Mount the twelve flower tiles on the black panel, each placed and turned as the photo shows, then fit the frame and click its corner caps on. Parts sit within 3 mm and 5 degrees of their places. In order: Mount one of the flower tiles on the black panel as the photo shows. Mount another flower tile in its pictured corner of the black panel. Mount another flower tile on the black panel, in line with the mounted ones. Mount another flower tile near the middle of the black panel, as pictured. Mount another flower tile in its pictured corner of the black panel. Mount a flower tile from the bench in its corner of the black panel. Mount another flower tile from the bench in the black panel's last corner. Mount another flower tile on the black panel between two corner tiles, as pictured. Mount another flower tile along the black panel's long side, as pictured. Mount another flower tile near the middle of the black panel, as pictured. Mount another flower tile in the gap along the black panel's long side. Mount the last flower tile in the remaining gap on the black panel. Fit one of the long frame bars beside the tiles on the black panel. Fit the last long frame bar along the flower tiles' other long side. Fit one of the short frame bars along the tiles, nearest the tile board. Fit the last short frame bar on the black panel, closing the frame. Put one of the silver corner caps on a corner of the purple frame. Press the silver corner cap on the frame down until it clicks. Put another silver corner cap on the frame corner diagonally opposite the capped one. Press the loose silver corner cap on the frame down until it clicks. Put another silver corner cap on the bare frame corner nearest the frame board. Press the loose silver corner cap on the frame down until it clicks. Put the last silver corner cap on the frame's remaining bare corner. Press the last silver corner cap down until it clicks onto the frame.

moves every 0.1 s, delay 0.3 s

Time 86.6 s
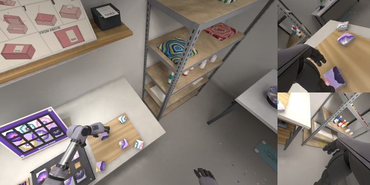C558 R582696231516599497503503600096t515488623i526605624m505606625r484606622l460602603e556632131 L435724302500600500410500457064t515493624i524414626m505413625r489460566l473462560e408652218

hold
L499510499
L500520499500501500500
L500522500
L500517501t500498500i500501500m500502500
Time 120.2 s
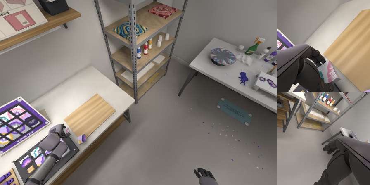C558 R586693228516599497503503600096t515488623i526605624m505606625r484606622l460602603e562628129 L365717297496600500558503419050t515486624i523421625m505421625r488457556l472460551e386632203

L455502477500491499500
L468507484500493499500
L483513491
L494517496500498500500
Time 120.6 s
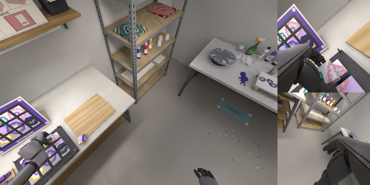C558 R586693228516599497503503600096t515488623i526605624m505606625r484606622l460602603e562628129 L341717285499600500571501430050t515486624i523421625m505421625r488457556l472460551e378623203

L499514499
L500509500
L500504500
hold
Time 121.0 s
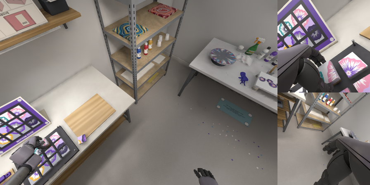C558 R586693228516599497503503600096t515488623i526605624m505606625r484606622l460602603e561628129 L335723282500600500575500434050t515486624i523421625m505421625r488457556l472460551e382627205

hold
hold
L501502501
L501504501
L501505501
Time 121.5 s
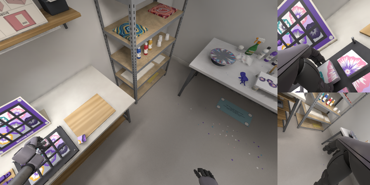C558 R586693228516599497503503600096t515488623i526605624m505606625r484606622l460602603e561628129 L335724282500600500575500434050t515486624i523421625m505421625r488457556l472460551e383628206

L500505500
L500505500
L500506500500500499500
L501506500
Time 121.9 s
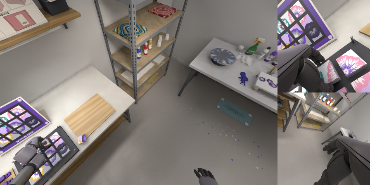C558 R586693228516599497503503600096t515488623i526605624m505606625r484606622l460602603e561628129 L335726282500600500575500434050t515486624i523421625m505421625r488457556l472460551e384630207

L501505500t501485498i500507499m500507498
L500503500t500494500i500503500m500503500
L499502501t500501500i500499500m500499500
hold
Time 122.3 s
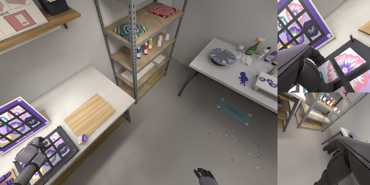C558 R586693228516599497503503600096t515488623i526605624m505606625r484606622l460602603e561628129 L335728282501600500575500434050t515486624i523421625m505421625r488457556l472460551e386632209

Li500499500m500499500
Lt501500500i500499500m500499500
Lt500501500i500498500m500498500
hold
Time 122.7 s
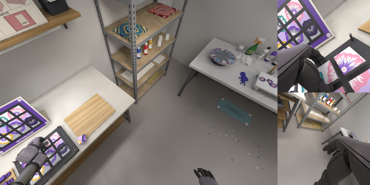C558 R586693228516599497503503600096t515488623i526605624m505606625r484606622l460602603e561628129 L335729282501600500575500434053t514488624i524420625m505420625r488457556l472460551e387632209

L500494500t500501500i500499500m500499500
L500487500t500502500i500499500m500499500
L503479500500501500500t501506500i500496500m500496500r500501502l500501502
L509474501500502500500t500505500r500501505l500501504
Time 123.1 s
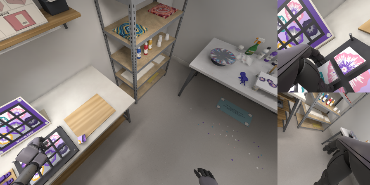C558 R586693228516599497503503600096t515488623i526605624m505606625r484606622l460602603e561628129 L335728282501600500575500434055t514489624i524418625m505418625r488457556l472460551e386632209

L523477504500504500500t500503500i500496500m500496500r500503507l501502505
L539485506500507500500r500502506l500502505
L553494508500509500500i500499500m500499500r500501505l500501504
L560498509500511500500l500500503
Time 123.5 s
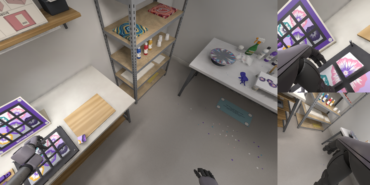C558 R586693228516599497503503600096t515488623i526605624m505606625r484606622l460602603e561628129 L339719283500600500573500432064t515493624i524414625m505414625r488459560l473461554e379623202

L563500510500511499500r500500502l500500502
L564500510500511499500
L565501510499512499500r500500501l500500501
L564501510500512500500
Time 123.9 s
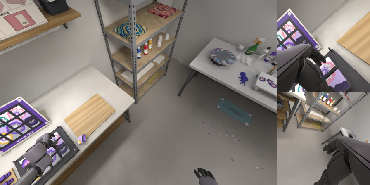C558 R586693228516599497503503600096t515488623i526605624m505606625r484606622l460602603e561628129 L363717286499600500562500422065t515493624i524413625m505413625r489460565l473462559e383627197

L556500509500510500500
L545501508500508499500
L529504506500505499500
L515509502
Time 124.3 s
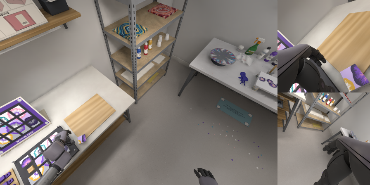C558 R586693228516599497503503600096t515488623i526605624m505606625r484606622l460602603e561628129 L390717290499600500549500413065t515493624i524413625m505413625r489460566l473462559e397638193

L505510500500501500500
L501509500
L500506500
hold
